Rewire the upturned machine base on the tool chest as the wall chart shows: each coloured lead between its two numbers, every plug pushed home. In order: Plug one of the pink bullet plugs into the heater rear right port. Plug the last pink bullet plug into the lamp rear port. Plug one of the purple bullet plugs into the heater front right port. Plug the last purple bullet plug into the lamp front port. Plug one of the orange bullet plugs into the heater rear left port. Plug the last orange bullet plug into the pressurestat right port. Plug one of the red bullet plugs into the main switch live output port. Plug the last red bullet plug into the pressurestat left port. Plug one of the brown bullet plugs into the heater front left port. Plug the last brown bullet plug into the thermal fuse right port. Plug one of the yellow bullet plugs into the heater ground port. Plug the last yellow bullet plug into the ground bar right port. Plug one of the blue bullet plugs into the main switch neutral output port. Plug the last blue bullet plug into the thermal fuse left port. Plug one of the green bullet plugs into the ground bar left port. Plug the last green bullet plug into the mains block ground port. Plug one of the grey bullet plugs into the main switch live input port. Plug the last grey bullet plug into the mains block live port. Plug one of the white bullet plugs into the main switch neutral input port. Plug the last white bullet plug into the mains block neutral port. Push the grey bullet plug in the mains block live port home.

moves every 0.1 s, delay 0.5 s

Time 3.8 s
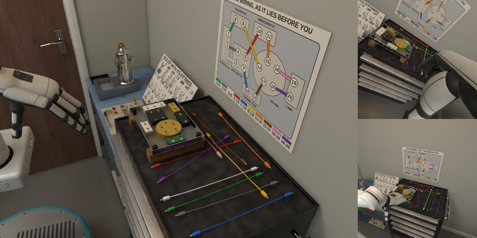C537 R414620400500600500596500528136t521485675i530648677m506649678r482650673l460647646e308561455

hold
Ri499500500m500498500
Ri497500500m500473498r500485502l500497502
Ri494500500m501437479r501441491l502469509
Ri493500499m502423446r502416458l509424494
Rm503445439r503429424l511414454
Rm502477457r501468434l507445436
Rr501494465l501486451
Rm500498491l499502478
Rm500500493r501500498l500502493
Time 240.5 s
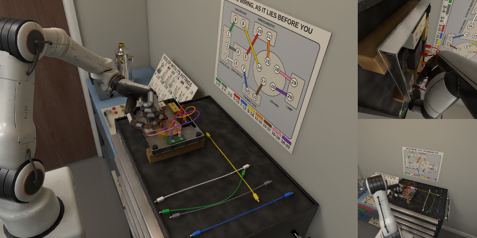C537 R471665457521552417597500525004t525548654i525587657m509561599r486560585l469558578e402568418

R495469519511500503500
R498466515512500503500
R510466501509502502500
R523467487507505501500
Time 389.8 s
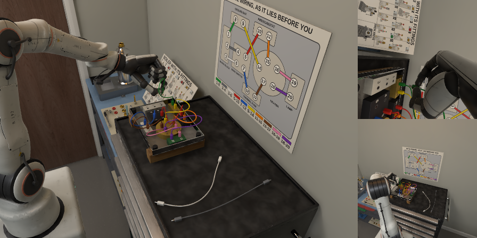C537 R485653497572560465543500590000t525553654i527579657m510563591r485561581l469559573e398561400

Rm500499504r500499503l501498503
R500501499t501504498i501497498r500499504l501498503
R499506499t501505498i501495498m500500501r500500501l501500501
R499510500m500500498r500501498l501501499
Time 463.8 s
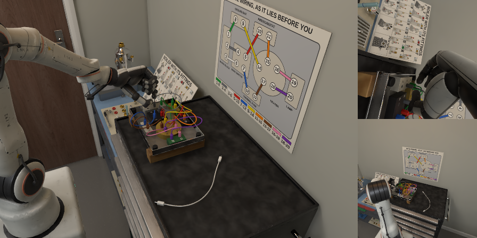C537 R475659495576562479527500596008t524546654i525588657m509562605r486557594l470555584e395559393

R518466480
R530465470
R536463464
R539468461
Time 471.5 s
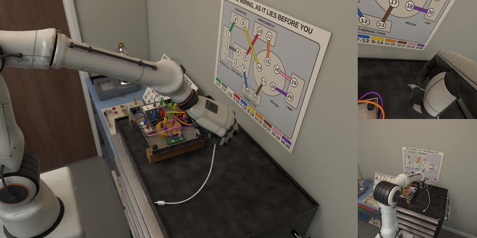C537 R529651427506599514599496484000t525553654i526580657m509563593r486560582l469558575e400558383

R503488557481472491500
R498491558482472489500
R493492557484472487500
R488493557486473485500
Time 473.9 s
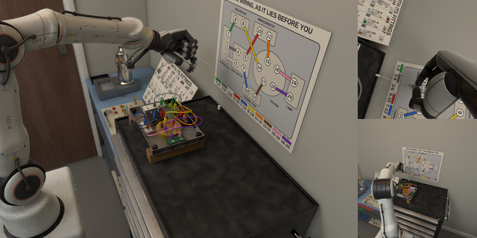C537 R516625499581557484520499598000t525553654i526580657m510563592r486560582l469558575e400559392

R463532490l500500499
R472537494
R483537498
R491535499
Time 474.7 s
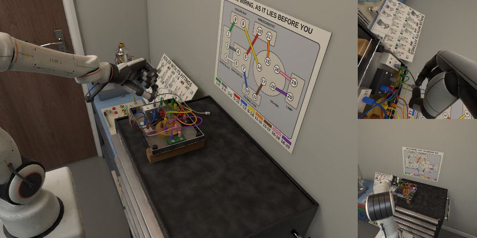C537 R479648483582557492510500600000t526553654i526579657m509564590r486561580l468559573e387558372

Ri500498499m500499502r500499502l501499502
Rm500499504r500499503l502499503
Rm500499505r500499504l501499504
R501500499t500502499m500499504r500499503
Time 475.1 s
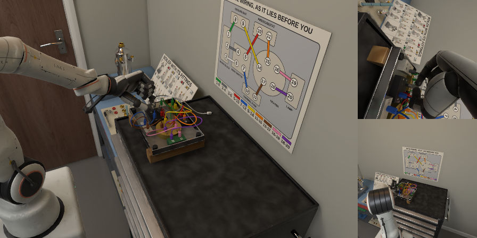C537 R477658483581557491510500599000t526553654i526579657m509564590r486561580l468559573e389558377

hold
R501499499
hold
hold
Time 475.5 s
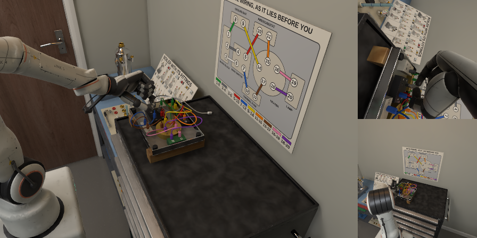C537 R476658483581558491510500599000t525553654i526580657m509563592r486560582l469558574e389558377

hold
R500507498500500496500t500504499i500497498m500500501r500500501l501499501
R499513498500500493500t501505498i501495497m500501499r500500499l501500499
R499512500500499494500t501506498m500501497r500501497l501501497
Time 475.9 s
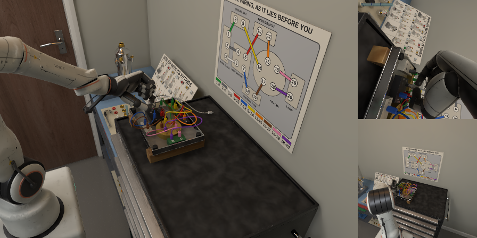C537 R477658483581558491510500599000t525552654i526580657m509562595r486559585l469558577e389558377

R499507500t501506497i501494497m500500496r500501496
R500504498t500505498m500500496r500501496l500501497
R500502498t500506498i501493497m500501497r499501497l500501498
R499501499t500507497i501492496
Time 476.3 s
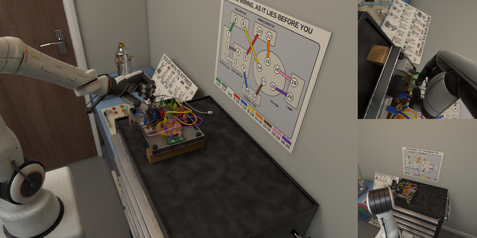C537 R477659482582556491510500599000t525552654i526580657m509562596r486559585l469557577e390558378

R497501498i502491496m500501499
R497501498t501509496i502490495r500501499
R497502498t501510495m500500499
hold
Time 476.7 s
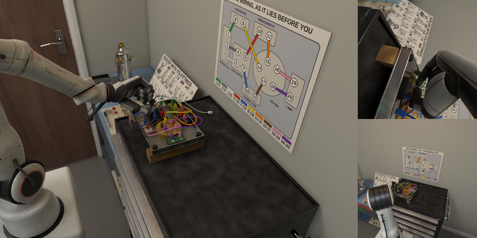C537 R477663483585551492510499600000t525553654i526579657m509562592r486560582l469558574e391558382

R499502498i502489494
R499502498t501509496
hold
hold
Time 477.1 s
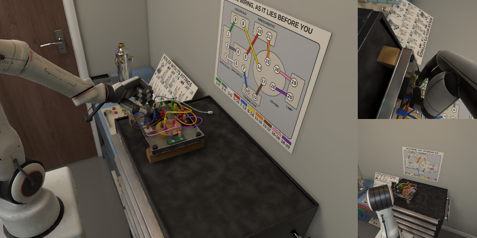C537 R476663482585552492509499600000t525553654i526579657m509564590r485561580l469559573e391558381

hold
hold
hold
R500503498
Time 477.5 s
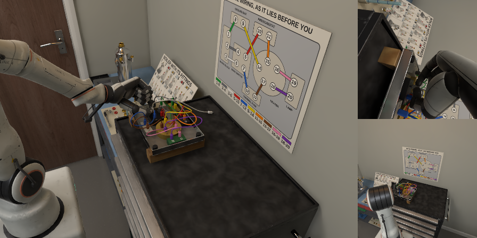C537 R475664482585551492510499600000t524554654i526579657m509564589r486561580l469559573e391558382

R501506498t502515493i503484491m500500501
R500507497t503520489i504479487
R499508496
R500508496t505521489
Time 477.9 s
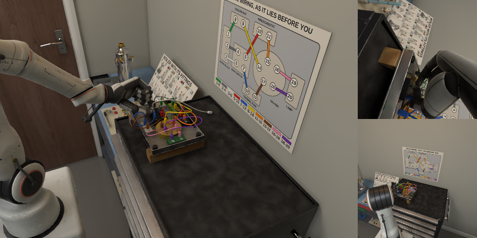C537 R475664482585551492510499600000t524554654i526579657m509564589r486561580l469559573e391558382

R501508497i504478486m500500499
Ri503478486
hold
R500504496
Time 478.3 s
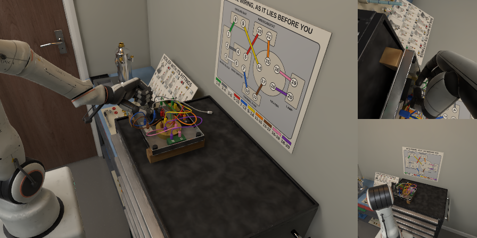C537 R475664482585551492509499600000t523554654i526579657m509564590r486561580l469559573e392558382

R500503496
R501502497
hold
hold
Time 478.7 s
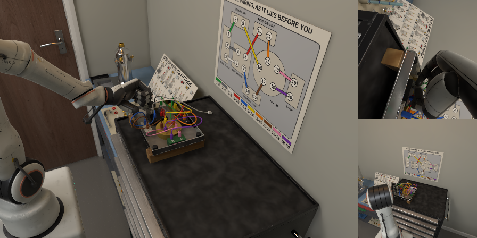C537 R475665483585551493509499600000t521554653i526580657m509564589r486561580l469559573e392558383

Rt504511495i502488494
Rt499500500i500499500
Rt500499500i500501500
Rt500498500i500502500
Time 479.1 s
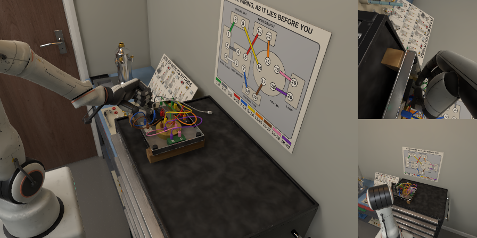C537 R475665482585552492509499600000t521554654i526580657m509564589r486561580l469559573e392558383

Rt501498500i500502500
Rt501497500i500502500
Rt500497500i500503500
Rt500498500
hold
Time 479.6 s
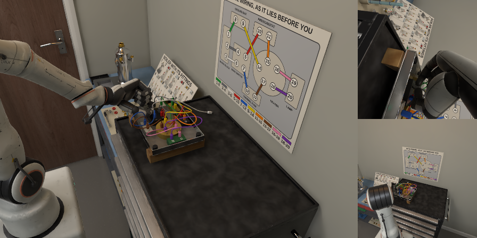C537 R475665482585552492509499600000t521554654i526581658m509564589r486561580l469559573e392558383

Ri499502500
R503495499
R507486499
R508484499t503505501i501495500m500498517r500496514l501496512
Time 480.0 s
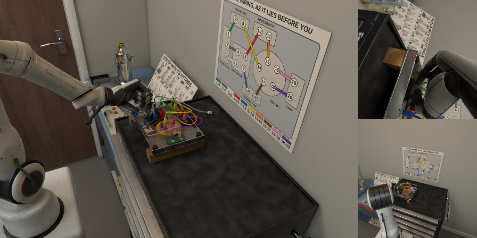C537 R475666482585552492510500600002t522551654i526583657m509564589r486561580l469559573e392558383

Rr501496514
R502498500i501494499r500498511
Rt501503500i500499499r500500503
Rt500503500
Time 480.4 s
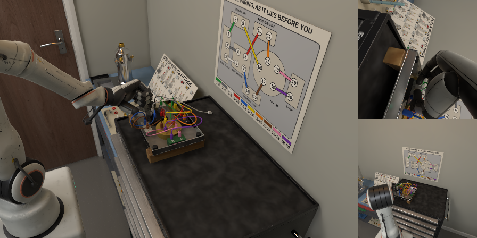C537 R475665482585551492509500600003t521550654i525584657m509564589r486561580l469559573e392558382

Rt500501498i500497498m499500499
Rt501506496i501491496m500500496r500501496l501501497
Rt502507496i502490496m500499495r500500496l501501496
R500501498t501507497m500500495r500500496
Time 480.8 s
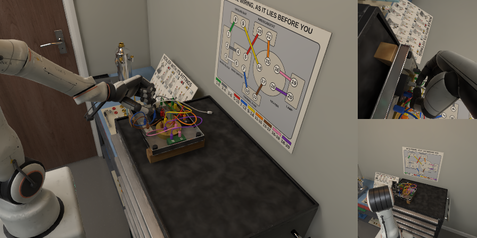C537 R477661482585552492509500600000t524554655i526581657m509561604r486557592l470555583e391558380

R500503498t501507497m500500495r500500496l501501496
R500506499m500500495r500500496
R501508499i501493497m500500496r500501496l500501497
R500509499499500500500i501492496m500500496r500501496l500501497
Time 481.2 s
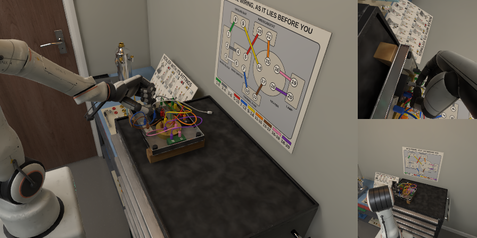C537 R478661482585552492509500600000t524555654i526579656m509562605r486557593l470555584e391558380

R498508498t502508496i501491496m500501497
R498509497r499501498
R499509496t503509496i502490495m500501500r499501500
R500509496t503510496
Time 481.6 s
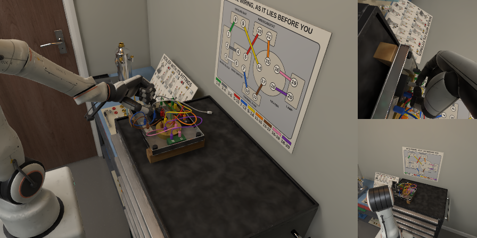C537 R478662482585552492510499600000t524556653i527577656m509561597r486558587l470557578e391558381

R501508497i502489495
R501507498t503511495i502488494
R500505498
R499504498
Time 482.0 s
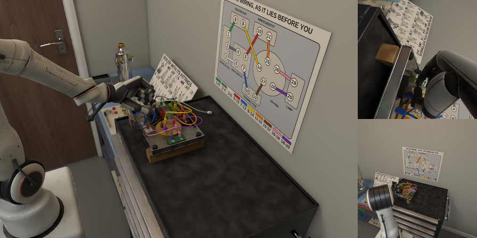C537 R477663482585551492510499600000t523556653i526577656m509562593r486558583l470558576e392558382

Rt504512494i503487493m500500499r500501499
Rt504513494l500500499
Ri503486493r500501498
R499505497t503514493i501485492m500501499
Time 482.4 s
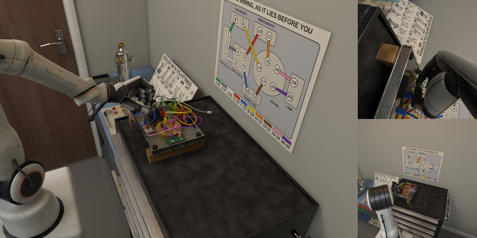C537 R477663482585552492510499600000t523556653i526577655m509563594r486559584l470558576e392558382

Rl500501499
Rt504513493i499484491m500501499
Rt503513493m500500499r500501499
Rt504514493i499484490l501500499
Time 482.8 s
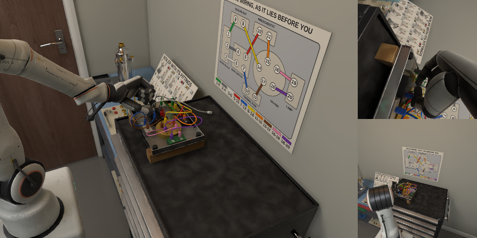C537 R478662482585552492510499600000t523557653i528577656m509563593r486559583l469558575e391558381

Rt506514493i504484491m500500499r500501498
Rt506515492i504483490m500500498
hold
Rl500501499
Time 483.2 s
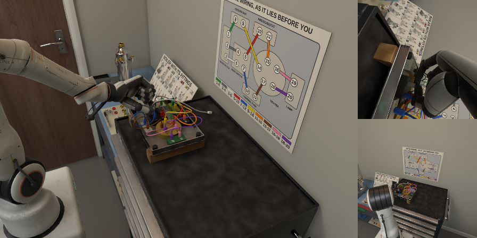C537 R478662483585552492510499599000t523559652i532576656m509563592r486560582l469558574e391558382

Rt505510495i503488493m500500503r499499502l501500502
Rt504499500i501499498m500496506r499499505l501499504
Rt503490503i498508501m500499509r500499508l501498507
Rt502488503i496509501m499500509r500498506
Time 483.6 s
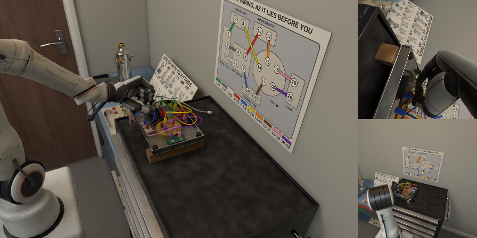C537 R478662482585552492510499600000t521560652i527575655m509564590r486561580l469559573e391558382

Rt503488503i497509501m499500509r500499504l500499503
Rt502491502i498506501m500500503r500500503l500499502
Rt502493502m500500503r500500503l500500502
Rt502492503i499505502m500501503r500500503l500500502
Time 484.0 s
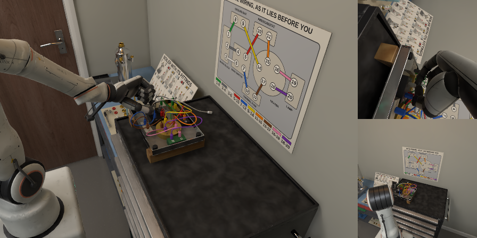C537 R478662482585552492510499600000t522560652i528576655m509563591r486560581l469559574e391558382

R501497500t501491502i498507501l500500502
R500492500500500501500i498507501r500499502
R499485499500500505500t499494502l501499502
R497478499501501510500t499498501i500499500r500499502
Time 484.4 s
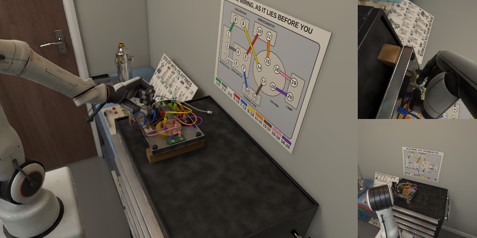C537 R477663482585552492510500600002t524549653i525585656m509561603r486558589l469557580e391558382

R501469502502503510500t499503500i500497500
R508462505502507507500t499506499i500496500
R512461505502513506500
R513461505502518508500i500498499
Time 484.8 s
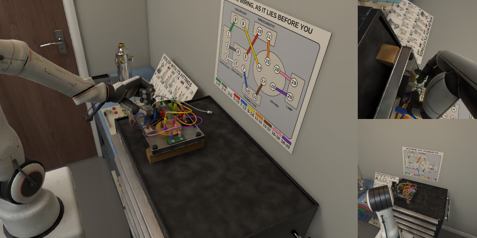C537 R477662482585552492510500600011t526543655i525589657m509562605r486558592l469557583e391558380

R514461506503521509500
R519461507505526510500
R524462508506530511500
R530468510508532512500
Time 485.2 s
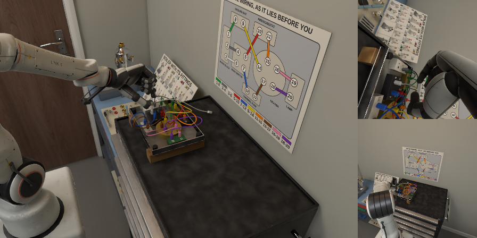C537 R477652482578561490513500599014t525541656i524590657m509562606r486557594l470556584e388558373

R537476511510533511500
R541486512511534509500
R544493512513536507500
R544502511515537504500
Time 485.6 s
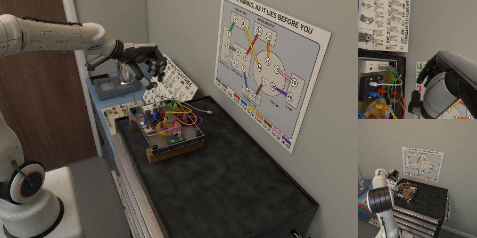C537 R483633485561573470545498589009t524545655i525588657m509562606r486557594l470556584e391558381

R542511510516538502500
R538521509516538500500
R532529508516537498500
R526536506516536496500
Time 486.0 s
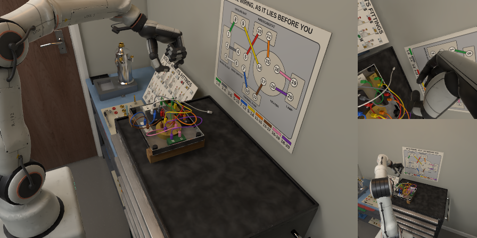C537 R496623489528587460582500557009t524545655i525588657m509562606r486557594l470556584e403562402

R522542504516537493500
R517547504514537491500
R514550504513536490500
R512555504511535489500
